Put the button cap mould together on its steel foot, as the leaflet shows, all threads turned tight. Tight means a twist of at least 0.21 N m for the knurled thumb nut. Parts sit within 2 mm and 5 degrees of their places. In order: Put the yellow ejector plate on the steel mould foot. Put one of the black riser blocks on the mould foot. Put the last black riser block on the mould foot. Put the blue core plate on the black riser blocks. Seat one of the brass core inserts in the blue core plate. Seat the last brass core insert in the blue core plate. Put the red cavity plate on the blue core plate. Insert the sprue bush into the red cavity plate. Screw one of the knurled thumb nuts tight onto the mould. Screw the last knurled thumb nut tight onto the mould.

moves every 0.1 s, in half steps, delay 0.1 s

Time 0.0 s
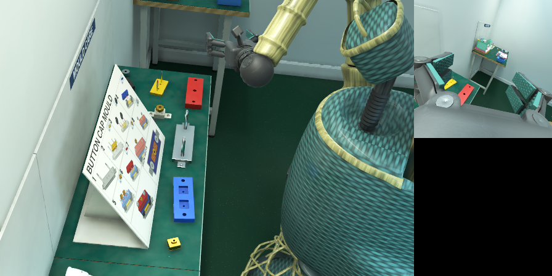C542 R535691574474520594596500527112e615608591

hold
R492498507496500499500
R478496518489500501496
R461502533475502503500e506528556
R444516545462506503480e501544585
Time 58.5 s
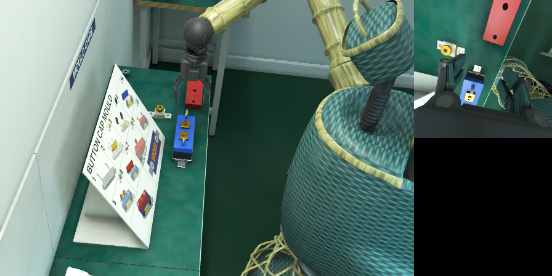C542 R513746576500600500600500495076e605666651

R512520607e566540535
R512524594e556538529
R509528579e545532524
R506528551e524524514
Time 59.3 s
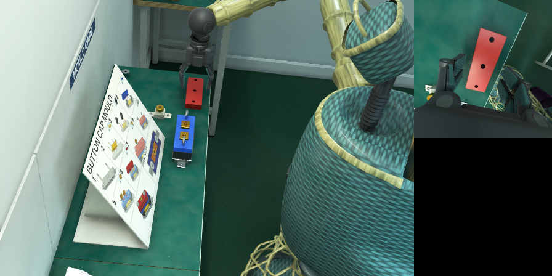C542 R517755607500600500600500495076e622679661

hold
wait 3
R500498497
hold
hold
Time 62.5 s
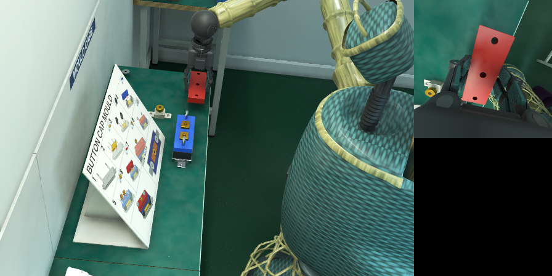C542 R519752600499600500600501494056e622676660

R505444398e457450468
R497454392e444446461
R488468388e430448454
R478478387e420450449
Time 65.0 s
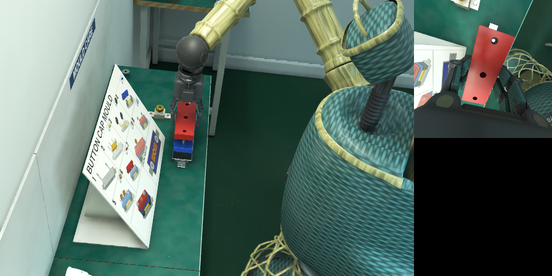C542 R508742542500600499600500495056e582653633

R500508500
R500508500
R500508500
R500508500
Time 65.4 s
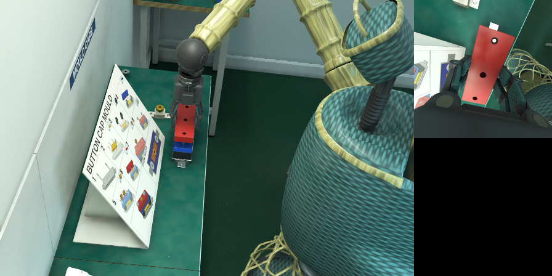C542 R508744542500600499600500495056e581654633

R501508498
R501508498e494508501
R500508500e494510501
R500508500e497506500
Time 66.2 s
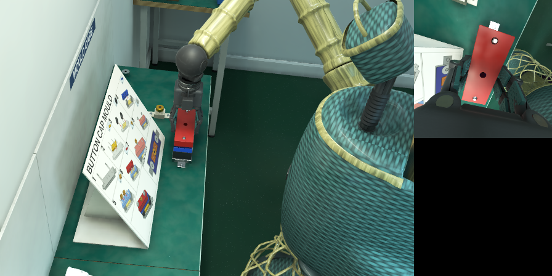C542 R508749542500600500600500495056e579656633

R500506500500498500500e497504500
hold
hold
hold
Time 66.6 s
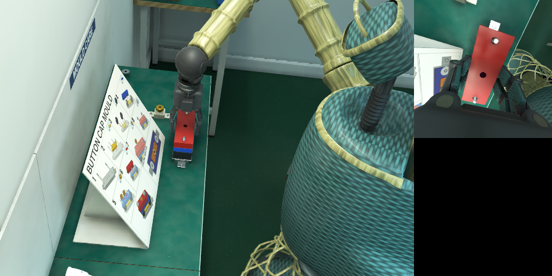C542 R508750542500600499600500495056e579656633

R500502500502498501512
hold
R498498499
R500492500501500498500
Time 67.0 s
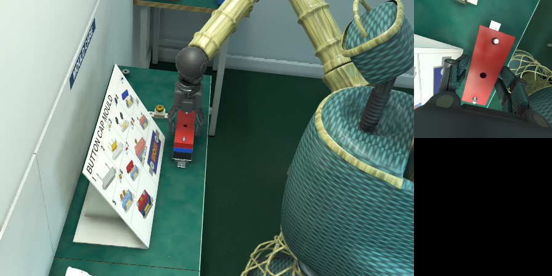C542 R508751542499600500600501495068e579656633

R501480498
R497470503500500500500
R484462523
R470462547500500500482e522508520
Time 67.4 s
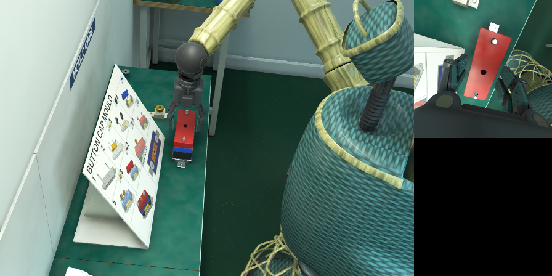C542 R508747543500600500600500495068e580654633

R455472572e521520528
R444486589500500500482e517526529
R440502593e512530527
R442514592e504532524
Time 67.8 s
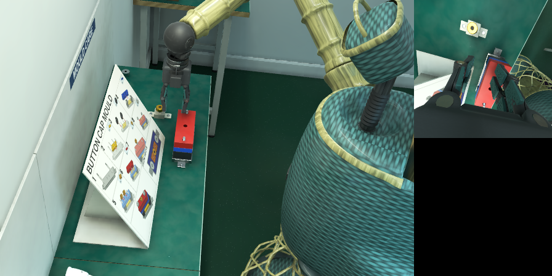C542 R498741560500600500600500495045e585658638

R450532578e496532517
R461542561503500500500e492530514
R478542534
R490532515
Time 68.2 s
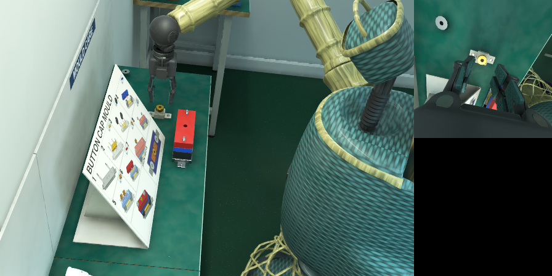C542 R488747575501600500600499495045e585665642

R497518503
hold
hold
R501498498
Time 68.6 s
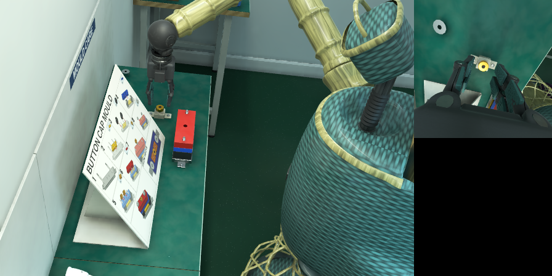C542 R488751576500600501600500495045e584667643

hold
hold
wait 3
R500518500
R503536500499500502500
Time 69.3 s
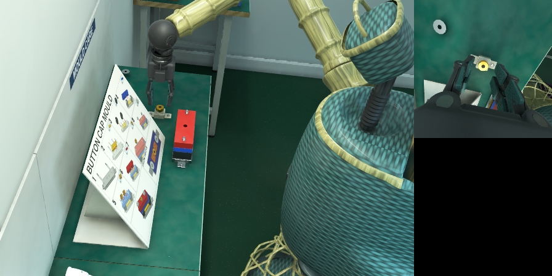C542 R488751576500600501600500495045e584667643

R503540500
R502528501e494518508
R500514500e496512505
hold
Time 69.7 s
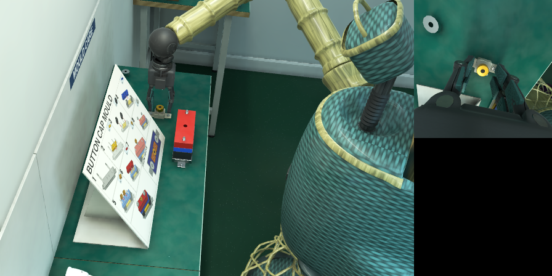C542 R488758576500600500600500495045e583670644

hold
R500498500500500500467
R500500500
hold
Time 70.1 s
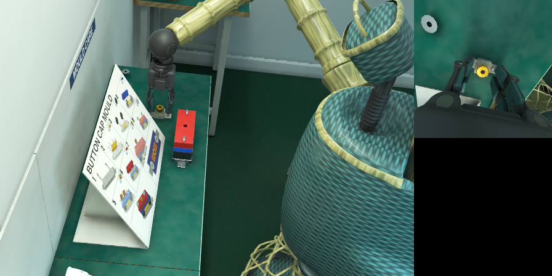C542 R488758576500600500600500495044e583670644

hold
hold
hold
R498478499
R501452496
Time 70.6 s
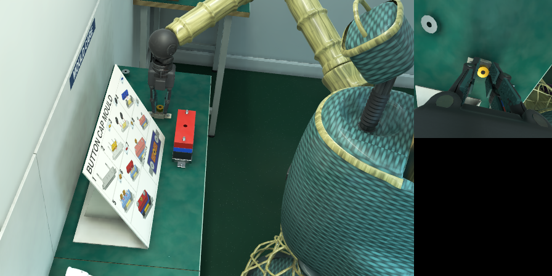C542 R488759576500600500600500495023e583670644

R512426479e515470491
R524416460e517462488
R538420440e513456480
R548432421e510454475
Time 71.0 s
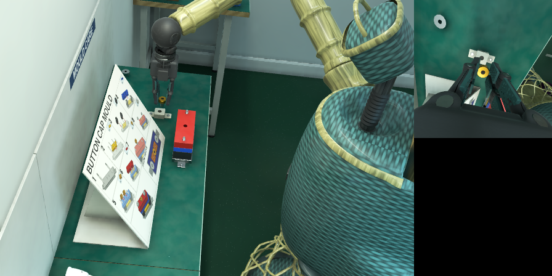C542 R490747573499600500600501495023e586664642

R554450410e503456471
R557466407e497460469
R554486410e491468470
R548506421e486478473
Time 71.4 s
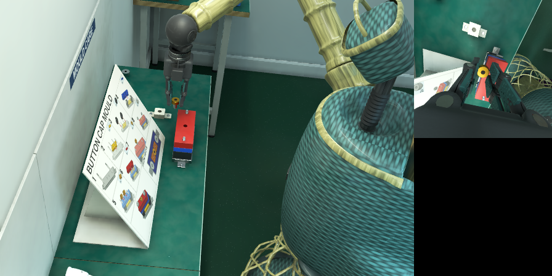C542 R500734557499600501600501495023e587654636

R530522450
R513528477
R505520494
hold
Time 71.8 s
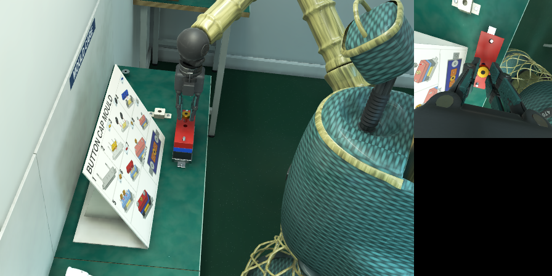C542 R508737543500600500600500495023e584651632

hold
hold
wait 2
R498502499
R498506499
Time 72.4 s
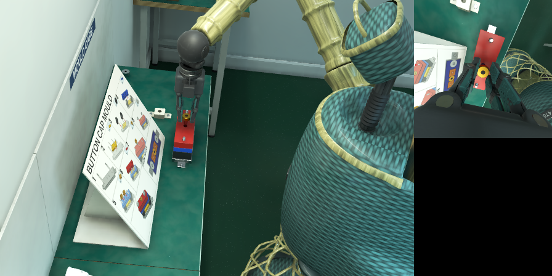C542 R509738542500600500600500495023e584651632

R498510499
R500510500
R500510500
R500508500
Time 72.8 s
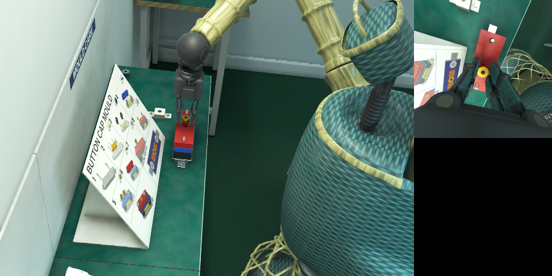C542 R508739542500600500600500495023e583652632

R498510499
R498512499
R498510499500500500500
R500510500
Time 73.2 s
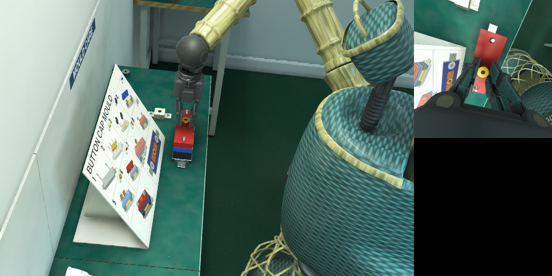C542 R508741542500600500600500495023e582652632

R500510500
R500510500
R500510500e493510505
R498510499
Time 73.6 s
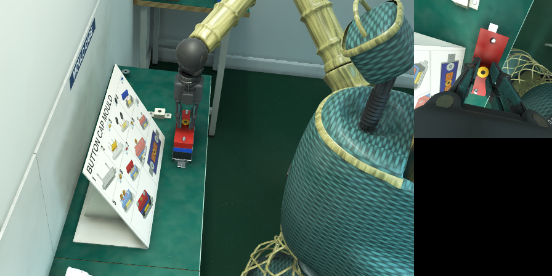C542 R508744542500600500600500495023e581653632

R500508500
hold
hold
R498502499500500500515
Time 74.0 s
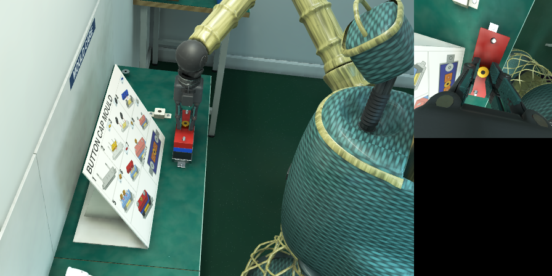C542 R508745542500600500600500495023e581654633

R498500499
R500498500
R500492500
R496482505
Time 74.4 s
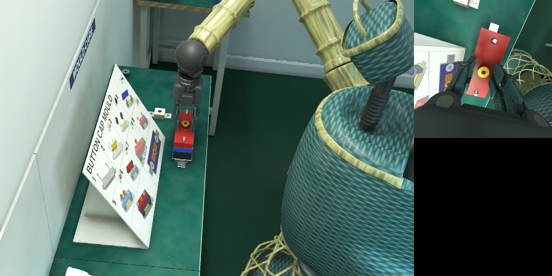C542 R508745542500600500600500495038e581654633

R486474512
R461478536500496500500
R438486558500492500505e499524517
R424498572500488500500e491536521
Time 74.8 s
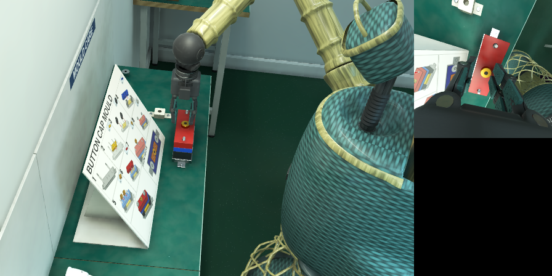C542 R504741546500600500600500496038e582654633

R420506577500488500505e486538517
R419510579500488500500e483536515
R419514579500486500500e478536511
R417518577502486501500e477534507
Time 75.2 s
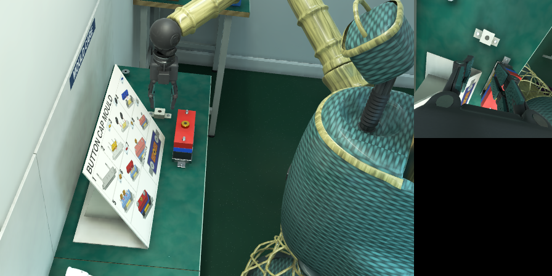C542 R488741562501600499600499505047e579662637

R419522576502486501500e473534504
R421526575502488501500e470536502
R423534574500490503500e469538501
R433542561500492503500e470538499
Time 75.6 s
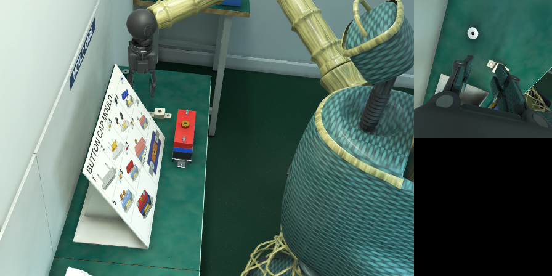C542 R471746579501600499599499515047e574670638

R446544549502494501500e473534499
R467540528
R484530513
R495516503
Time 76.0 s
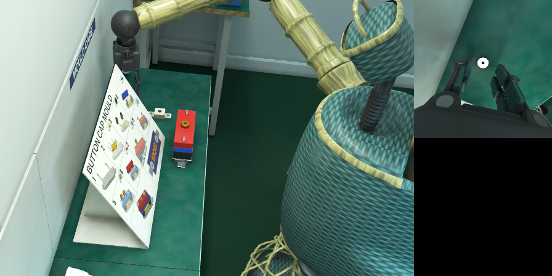C542 R459754590501600499598499519047e568677638

hold
hold
hold
R501500498
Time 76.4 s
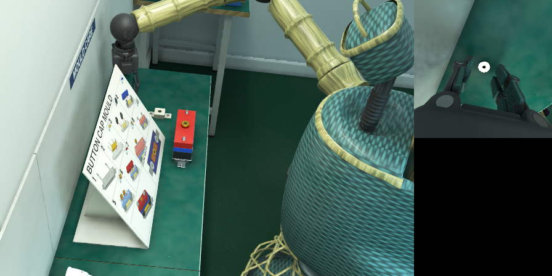C542 R459757591501600500598499519047e567678638

hold
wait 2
R503518500500498503500
R506534502
R504538501
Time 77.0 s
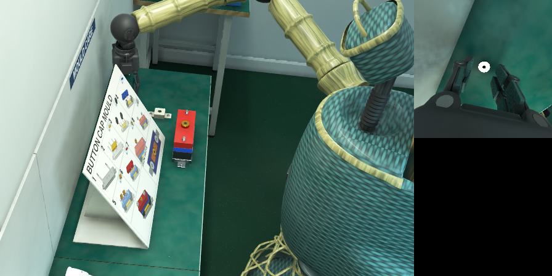C542 R459758591500600500598500520047e567678639

R502530501e496516505
R500518497e496514505
hold
R500500500
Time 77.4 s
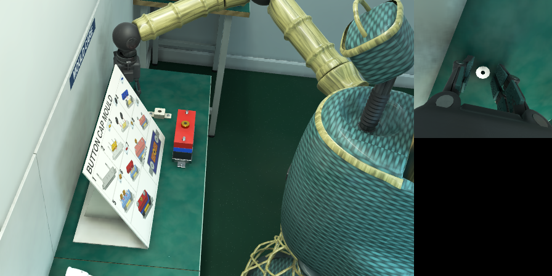C542 R460765591500600500598500520047e567681640

R500500500500502500467
hold
hold
R501498498
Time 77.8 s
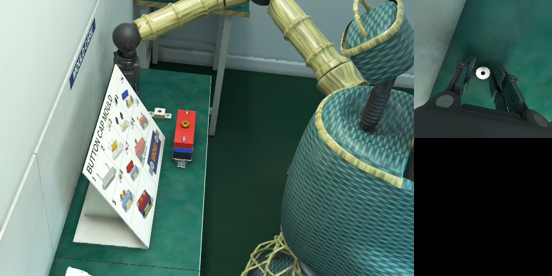C542 R459765591499600500598501519031e567681640

hold
hold
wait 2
R503474497500498500500
R508448493500492500500
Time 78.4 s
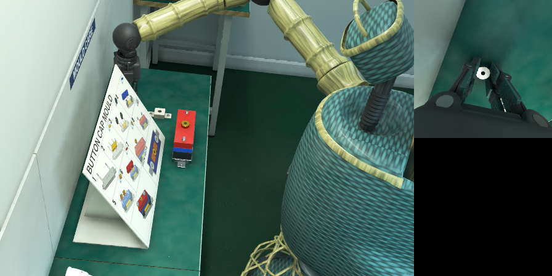C542 R460765591499600500598501519023e567681640

R527432483502470501500e525474504
R545432469502444501500e531480512
R561438459500424500500e537486517
R572448452500412497500e538490520
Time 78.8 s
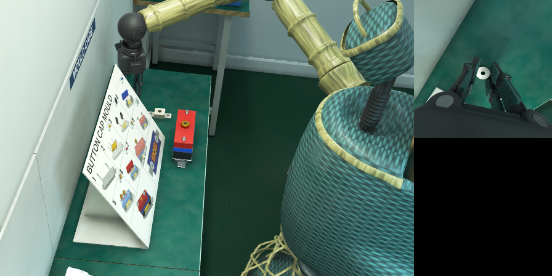C542 R465752587498600500592501540023e572676641

R576458450500408497500e535496520
R577464449500408497500e533498519
R578472447500406497500e529504518
R579476446500406497500e526506518
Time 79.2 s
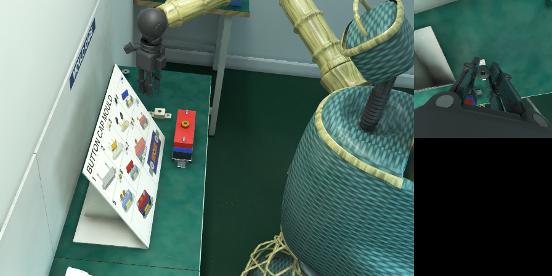C542 R481743577499600500548500588023e580674645

R582482446498408499500e523508516
R584486444498412499500e522508515
R579492446500426497500e516508513
R569500453500444497500
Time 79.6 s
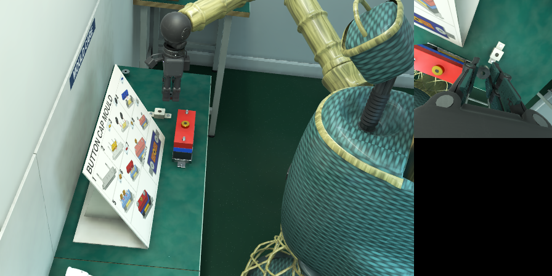C542 R498738566499600500482499598023e586675649

R549512468500468497500
R531518481
R513514490
hold
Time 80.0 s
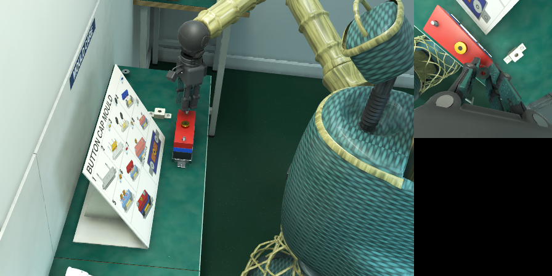C542 R509740558499600501457499590023e587676650

hold
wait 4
R500502500
R498506499
R498508499
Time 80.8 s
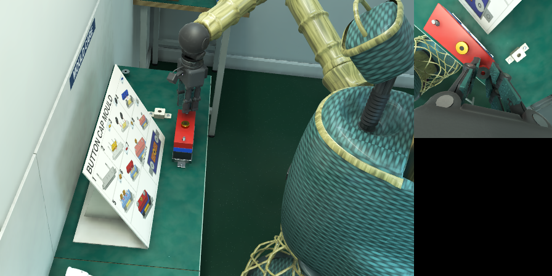C542 R509741558500600500457500590023e587676650

R498508499
R500508500
R501508498
R501508498499500502500
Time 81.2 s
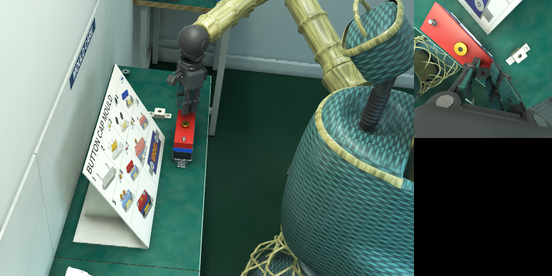C542 R509743558500600500457500590023e587677650

R500508500
R500504497
hold
hold
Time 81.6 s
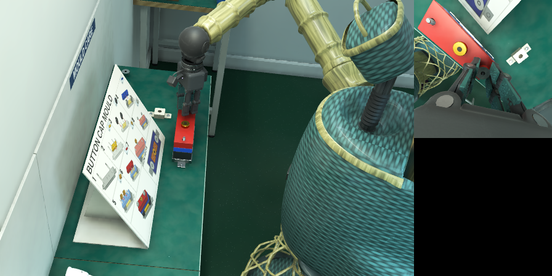C542 R509744558499600500457500590023e587677650

R500506497500546500500e500496497
R500506497500590500500
R500506497500608500500e506468487
R500506497500610500500
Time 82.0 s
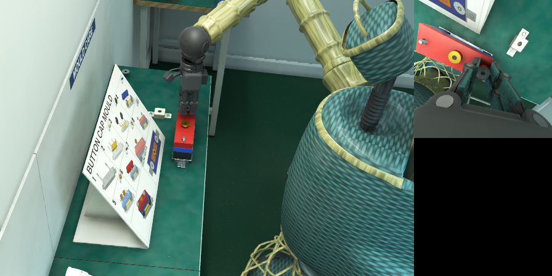C542 R509744558499600500497500600023e587675649

R500506497498610499500e507468488
R500506497498610499500
R500506497500610500500e508464483
R500506497500610500500
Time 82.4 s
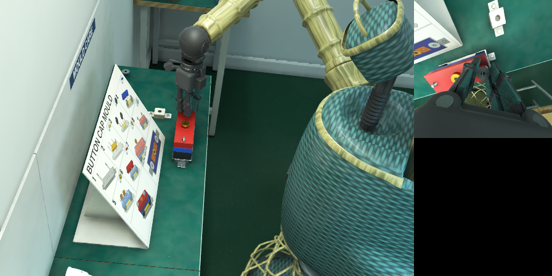C542 R509744558499600500563501578023e589667646

R500506497500610500500e508464481
R500506497498610499500
R500506497498610499500e506460477
R500504497501610498500
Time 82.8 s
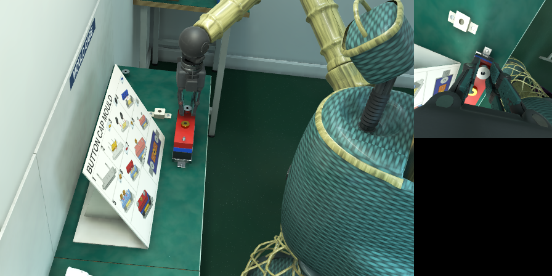C542 R509744558499600499600501498023e592659642

R500504497501610498500e507454469
R500504497500612500500
R500504497498614499500e509450463
R500504497500616497500e507448459
